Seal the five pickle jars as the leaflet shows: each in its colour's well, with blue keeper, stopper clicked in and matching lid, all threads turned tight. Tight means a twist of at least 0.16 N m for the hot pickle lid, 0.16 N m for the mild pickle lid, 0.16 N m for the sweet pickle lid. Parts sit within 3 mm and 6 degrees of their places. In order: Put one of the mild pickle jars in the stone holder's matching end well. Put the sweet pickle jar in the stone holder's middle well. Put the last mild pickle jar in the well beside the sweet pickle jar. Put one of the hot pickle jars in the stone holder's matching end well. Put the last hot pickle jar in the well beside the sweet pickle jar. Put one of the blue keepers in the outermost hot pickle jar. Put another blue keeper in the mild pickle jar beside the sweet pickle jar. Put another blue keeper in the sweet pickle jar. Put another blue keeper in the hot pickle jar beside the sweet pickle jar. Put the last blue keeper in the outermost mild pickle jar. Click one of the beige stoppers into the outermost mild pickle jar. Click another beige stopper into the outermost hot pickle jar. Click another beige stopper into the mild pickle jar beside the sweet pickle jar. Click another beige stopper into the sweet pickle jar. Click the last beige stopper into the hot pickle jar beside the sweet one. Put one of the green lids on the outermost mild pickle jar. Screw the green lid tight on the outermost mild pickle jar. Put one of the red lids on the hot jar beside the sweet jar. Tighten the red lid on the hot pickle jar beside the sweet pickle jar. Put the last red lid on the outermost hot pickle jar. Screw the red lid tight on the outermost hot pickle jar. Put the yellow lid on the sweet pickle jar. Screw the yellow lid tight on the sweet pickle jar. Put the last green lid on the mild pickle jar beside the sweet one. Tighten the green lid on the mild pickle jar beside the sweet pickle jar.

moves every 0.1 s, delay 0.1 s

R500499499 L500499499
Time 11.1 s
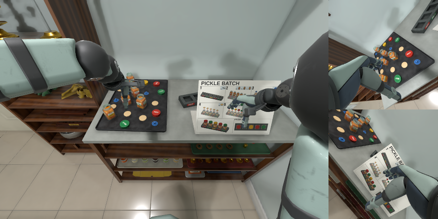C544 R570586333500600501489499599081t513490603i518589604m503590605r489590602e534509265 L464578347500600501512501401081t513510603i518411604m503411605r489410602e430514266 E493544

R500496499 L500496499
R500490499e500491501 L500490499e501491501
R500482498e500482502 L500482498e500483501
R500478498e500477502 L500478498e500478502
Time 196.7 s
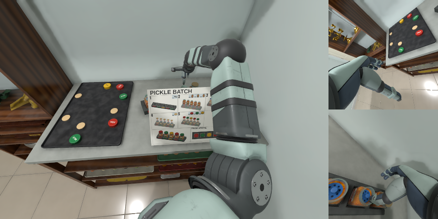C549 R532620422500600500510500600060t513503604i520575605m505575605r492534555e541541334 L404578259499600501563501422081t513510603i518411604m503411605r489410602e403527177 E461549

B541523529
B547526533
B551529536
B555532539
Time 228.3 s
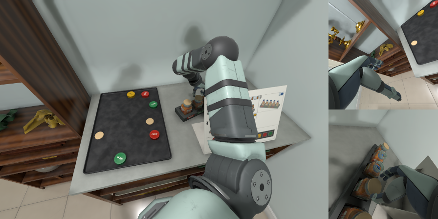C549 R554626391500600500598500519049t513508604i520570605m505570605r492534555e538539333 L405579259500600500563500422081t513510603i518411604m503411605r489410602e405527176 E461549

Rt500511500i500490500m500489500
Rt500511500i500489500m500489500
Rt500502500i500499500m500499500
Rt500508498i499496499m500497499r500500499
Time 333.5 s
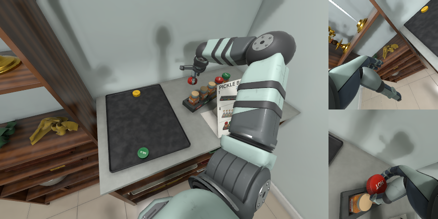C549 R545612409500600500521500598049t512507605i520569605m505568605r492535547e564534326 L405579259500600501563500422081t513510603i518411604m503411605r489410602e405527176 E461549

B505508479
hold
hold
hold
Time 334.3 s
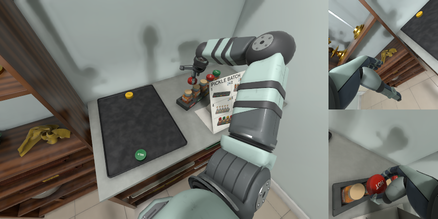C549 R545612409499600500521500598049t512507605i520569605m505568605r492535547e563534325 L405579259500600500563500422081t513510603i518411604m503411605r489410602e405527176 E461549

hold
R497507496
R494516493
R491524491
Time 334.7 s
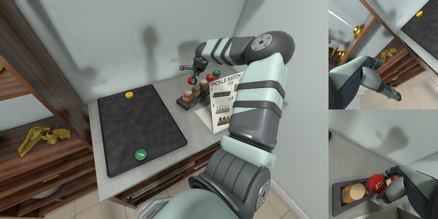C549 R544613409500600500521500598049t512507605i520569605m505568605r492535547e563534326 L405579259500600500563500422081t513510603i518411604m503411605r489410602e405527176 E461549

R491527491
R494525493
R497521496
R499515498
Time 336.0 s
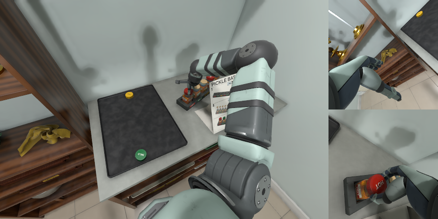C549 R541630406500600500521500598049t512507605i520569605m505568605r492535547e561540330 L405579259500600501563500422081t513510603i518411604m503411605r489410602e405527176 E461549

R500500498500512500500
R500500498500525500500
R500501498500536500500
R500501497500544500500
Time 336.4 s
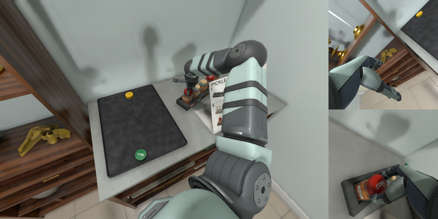C549 R541630406500600500543500590049t512507604i520569605m505568605r492535547e556541332 L405579259500600501563500422081t513510603i518411604m503411605r489410602e405527176 E461549

R500501497499548499500
R501501497499548499500
R500502496500542500500
R500502496500534500500
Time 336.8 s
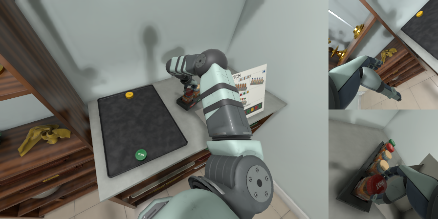C549 R541630405501600500590499545049t511507604i520569605m505568605r492535547e536549337 L405579259500600500563500422081t513510603i518411604m503411605r489410602e405527176 E461549

R500502496499519500500
R500502497499507500500
hold
hold
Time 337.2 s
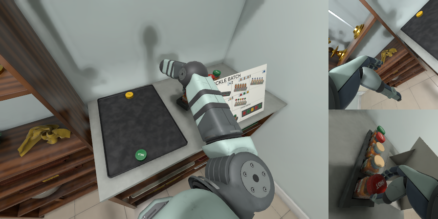C549 R541630405501600500598499522049t512507604i520569605m505568605r492535547e525559339 L405579259500600501563500422081t513510603i518411604m503411605r489410602e405527176 E461549

Rt501513499i499492499m500493499r500501500e497499499
R500503498t500504500i500497500m500498500r500501500
Rt499500500i500501500m500501500r500499500
R501502498t499499500r500499500
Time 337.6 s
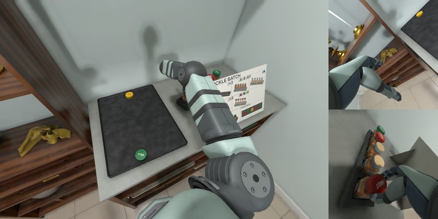C549 R541630405501600500598499522050t513506604i521570605m505569605r492536547e524558339 L405579259500600501563500422081t513510603i518411604m503411605r489410602e405527176 E461549

R501501499500499501500e499497499
R501499499500497501500t500499500i499500500m500501500
R501497499500487500500t500497500i500502500m500503500
R501496500500475500500t500493500i500507500m500509500r500499502
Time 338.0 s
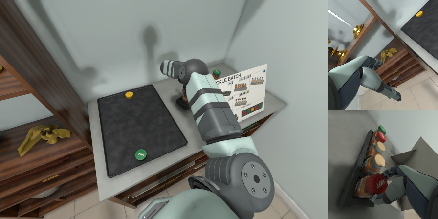C549 R541631404500600500597500525053t512505604i520572605m505570605r492535547e525556338 L405579259500600500563500422081t513510603i518411604m503411605r489410602e405527176 E461549

R500496501501464500500t500494500i500507500r500499504
R500497501501457501500t500497500r500499506
R499497500501454501500
R499498500500455501500r500500504
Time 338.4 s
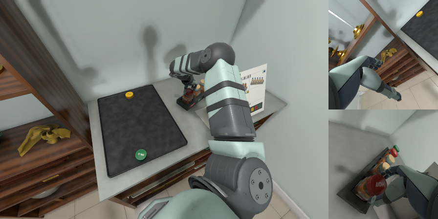C549 R541630405500600500571500571066t512499604i520579605m505578605r492534552e538544335 L405579259500600501563500422081t513510603i518411604m503411605r489410602e405527176 E461549

R499499500500460500500
R499499500501468500500
R499499499501481500500r500500501
hold
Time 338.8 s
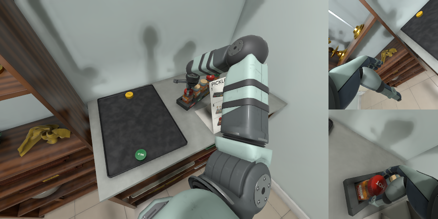C549 R540630405500600501526499597067t512500604i520579605m505579605r492534555e554538331 L405579259500600500563500422081t513510603i518411604m503411605r489410602e405527176 E461549

hold
hold
Rt500504500i500496500m500496500
Rt500505500i500495500m500495500
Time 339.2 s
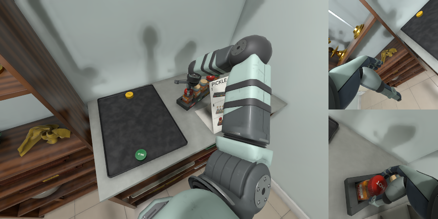C549 R540630405500600501524499597066t512500604i520579605m505578605r492534555e556538330 L405579259500600500563500422081t513510603i518411604m503411605r489410602e405527176 E461549

Rt500505500i500495500m500495500
Rt500505500i500495500m500495500
Rt500505500i500495500m500495500
Rt500505500i500495500m500495500
Rt501500500i500499500m501500500
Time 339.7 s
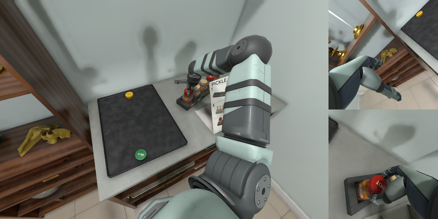C549 R540630405500600501524499597052t512507604i520571605m505571605r492534555e556538330 L405579259500600500563500422081t513510603i518411604m503411605r489410602e405527176 E461549

Rt501507500i499497500m500497500r500500499
Rt501514499i499494500m500494499r500500497
Rt501518498i499491499m500491498
R500499499500506500500
R500499499500518500500t500518498i499489499m500490498r500500498
R501499499499531500500r500500498
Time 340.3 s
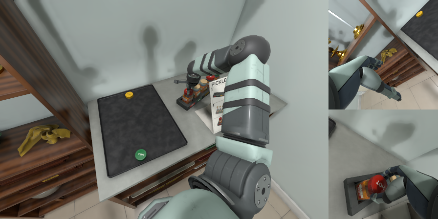C549 R540630405500600500530500596049t513508604i520570605m505571605r492534553e555538330 L405579259500600500563500422081t513510603i518411604m503411605r489410602e405527176 E461549

R501499498499541500500t501518498r500500498
R501499498500547500500i499490500r500500498
R501499498500548499500
R502500498500545499500r500500498
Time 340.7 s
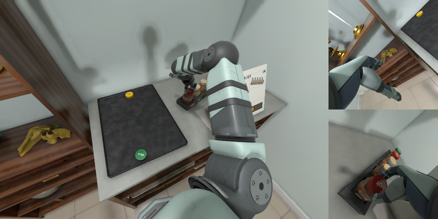C549 R541630405500600500578500563049t512508604i520570605m505570605r492534550e540542335 L405579259500600500563500422081t513510603i518411604m503411605r489410602e405527176 E461549

R502500497500538500500
R501500497500526500500
R501500497500513500500i499491499r500501499
hold
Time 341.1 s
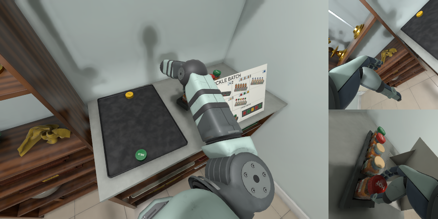C549 R541629405500600501598500520049t512508604i520570606m505570605r492534548e524557338 L405579259500600500563500422081t513510603i518411604m503411605r489410602e406527175 E461549

R501500498
hold
Rr500501499
Rt501509500i499495500m500495500
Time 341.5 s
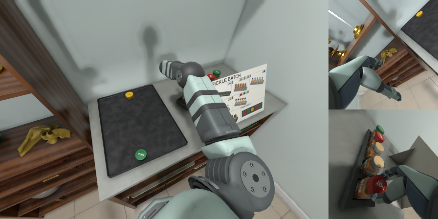C549 R541629405500600501598500519049t512508604i520570605m505570605r492535548e522559338 L405579259500600501563500422081t513510603i518411604m503411605r489410602e405527176 E461549

R501501498t499500500i500499500m500499500r500499500
Rt500499500i500501500m500501500r500499501
hold
Rt499500500i500501500m500501500
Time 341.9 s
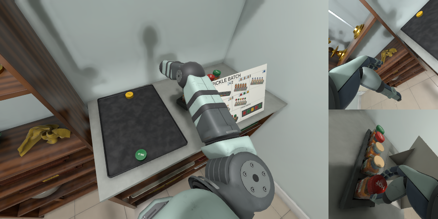C549 R541630405500600500598500519052t513506605i521571605m505571605r492535548e523559338 L405579259500600501563500422081t513510603i518411604m503411605r489410602e405527176 E461549

Rt499499500i500501500m500502500
R501498499500493500500t499496500i500505500m500505500
R501497499500481500500t500493500i500507500m500507500r500499503
R501496499500468500500t500495500i499506500r500499505
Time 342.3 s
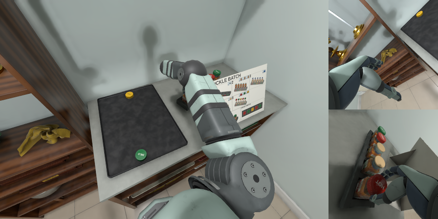C549 R541630405501600500597499526058t512504605i521574605m505574605r492535548e524558338 L405579259500600500563500422081t513510603i518411604m503411605r489410602e406527175 E461549

R500497499500459501500
R499499499501454501500r500500504
R499500499501453501500r500500503
R499500499501456501500
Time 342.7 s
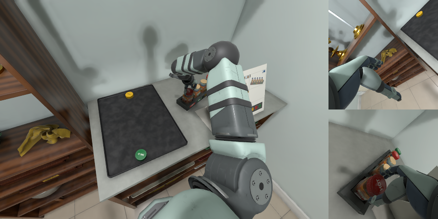C549 R541630405500600500565500576066t512500605i520579605m505578605r492534554e540543335 L405579259500600501563500422081t513510603i518411604m503411605r489410602e405527176 E461549

R500499499500463500500
R500499499500474500500
R500499499500487500500
hold
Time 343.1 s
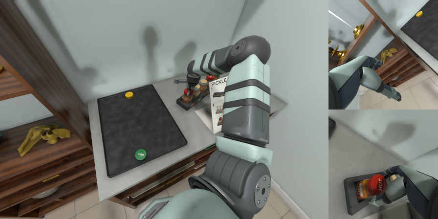C549 R540630405500600500525500597066t512500605i520579605m505578605r492534555e555538330 L405579259500600500563500422081t513510603i518411604m503411605r489410602e405527176 E461549

hold
Rt501501500i500498500m500498500
Rt501505500i500495500m500495500
Rm500495500
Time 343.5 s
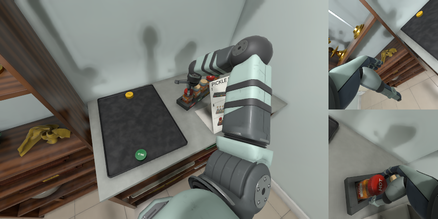C549 R541630405500600500523500597065t512500605i520578605m505577605r492534555e556538330 L405579259500600500563500422081t513510603i518411604m503411605r489410602e405527176 E461549

Rt500504500i500495500m500495500
Rt500505500i500495500m500495500
Ri500495500m500495500
Rt500504500i500501500m501500500
Rt500502500i500499500m500499500
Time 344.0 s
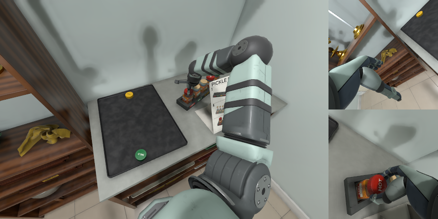C549 R541630405500600500524500597052t513506605i520572605m505571605r492534555e556538330 L405579259500600500563500422081t513510603i518411604m503411605r489410602e405527176 E461549

Rt500509500i500495500m500496499r500500499
Rt501514499i499490500m500491499r500500497
R500499498500502500500t501517498i499490499m500490498
R501499498500512500500t501517498i499490499m500490498
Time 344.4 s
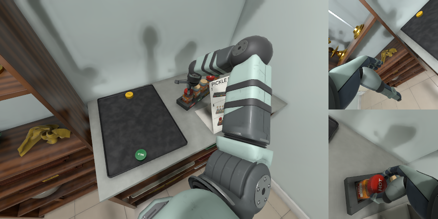C549 R541630405500600500524500597050t513508605i520571605m505571605r492534553e556538330 L405579259500600500563500422081t513510603i518411604m503411605r489410602e405527176 E461549

R501498499500525500500r500500498
R500498499500537500500t501517498r500500498
R500499499500544500500r500500498
R501499499500547499500
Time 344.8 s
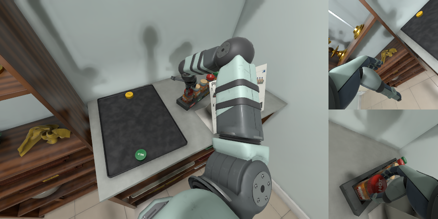C549 R541630405500600500559500580049t513508605i520570605m505570605r492534551e547540333 L405579259500600500563500422081t513510603i518411604m503411605r489410602e405527176 E461549

R502499498500547499500r500500498
R502499498500542499500
R502499497500533499500
R501499498500519500500t501518498r500501499
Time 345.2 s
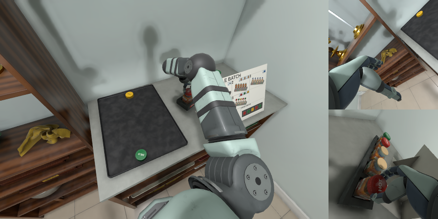C549 R541630405500600500595500530049t513508605i520570605m506570605r492534549e529552337 L405579259500600500563500422081t513510603i518411604m503411605r489410602e406527176 E461549

R501499498
hold
Rm499492499r500501499
Rt501514499i499494500m500494499
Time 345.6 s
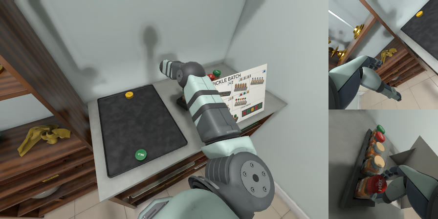C549 R541630405500600500598500520049t513508605i520570605m506570605r492535548e523559338 L405579259500600501563500422081t513510603i518411604m503411605r489410602e405527175 E461549

Rt500505500i500498500m500498500
R501500498t500499500i500501500m501500500r500499501
Rm500501500
Ri500501500
R501499498t500499500i500501500m500501500
R501498499500498500500t500497500i500503500m500503500
R501498499500488500500t499493500i500507500m500507500r500500502
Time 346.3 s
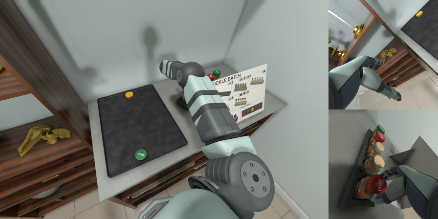C549 R541630405500600500598500520053t514505605i520572605m506571605r492534548e523559338 L405579259500600501563500422081t513510603i518411604m503411605r489410602e405527176 E461549

R501499500501475500500t499493500r500499504
R500499500501463500500t499497500r500499505
R500499499501456501500r500500504
R499499499500453501500r500500503
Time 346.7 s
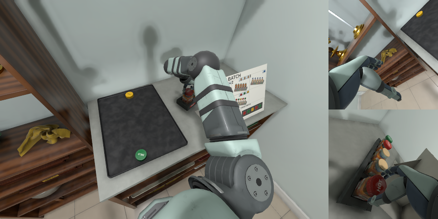C549 R541630405501600500587499549067t513498605i521578605m506578605r492533552e533548337 L405579259500600500563500422081t513510603i518411604m503411605r489410602e405527176 E461549

R499500499500453501500t500501500m500501500
R500500499501459500500
R500500499501468500500r500500501
R500499499500481500500
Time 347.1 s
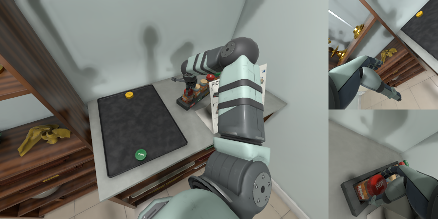C549 R541630406500600500540500592066t513500605i520578605m506579605r492533555e552539332 L405579259500600501563500422081t513510603i518411604m503411605r489410602e405527176 E461549

R500499499500492501500i499500500
hold
hold
hold
